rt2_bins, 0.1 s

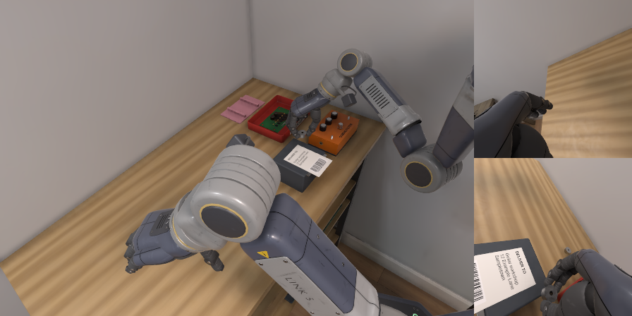R 422 -363 107, 0 0 -100, 97 23 0, 17, tips 15 31 124, 24 63 125, 6 62 125, -10 42 56, -22 41 51. L 553 154 277, 0 0 -100, -100 0 0, 96, tips 15 12 123, 21 -106 124, 4 -106 125, -13 -107 122, -28 -104 102. Base. Camera 377 324 697, 25 -66 -71, -96 -27 -9

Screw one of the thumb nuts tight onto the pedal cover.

0 112 119 128 128 129 140 250 128 128 128 128 128 128 128 128 128 128 128 128 128 128 128 128 128 128 128 128 128 0 128 128 128 128 128 128 128 128 128 128 128 128 128 128 128 128 128 128
